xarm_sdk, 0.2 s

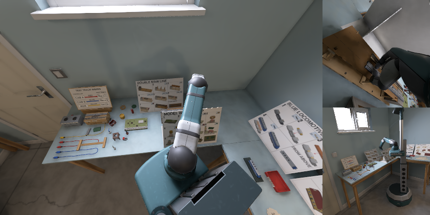R 380 -388 83, 13 21 -97, -85 53 0, 1, tips 18 34 106, 19 56 107, 7 45 64. Base. Camera 3 132 858, 53 -34 -78, -54 -84 0
arm.set_servo_cartesian([380.2, -388.2, 83.3, -179.7, 14.3, -122.1])
arm.set_gripper_position(9)
arm.move_thumb(17.7, 34.1, 106.3)
arm.move_index(18.7, 55.7, 106.9)
arm.move_middle(6.7, 44.7, 63.9)
base.move(0.0, 0.0, 0.0)

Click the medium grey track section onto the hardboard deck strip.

arm.set_servo_cartesian([380.7, -387.4, 81.2, -180.3, 14.3, -122.3])
arm.set_gripper_position(0)
arm.move_thumb(18.7, 42.1, 101.3)
arm.move_index(20.7, 47.7, 102.9)
arm.move_middle(6.7, 44.8, 63.8)
